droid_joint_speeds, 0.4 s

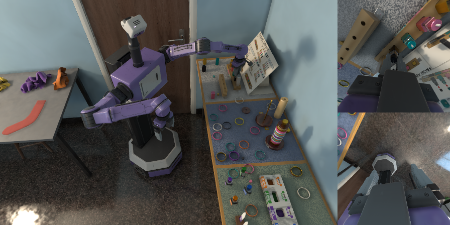R joints 146 55 55 105 -18 -119 82, 450 -270 313, 0 0 -100, 0 -100 0, 94. L joints 118 6 -54 78 71 -74 117, 482 566 95, 0 0 -100, 32 95 0, 19. Torso joints 707. Base. Camera 925 -753 1263, -43 48 -77, 80 59 -9

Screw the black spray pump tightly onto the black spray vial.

[0.00, 0.00, 0.00, 0.00, 0.00, 0.00, 0.00, 0.00, 0.11, 0.08, 0.14, 0.00, -0.26, 0.12, -2.10, 0.87, 0.001, 0.000, 0.000, 0.000]
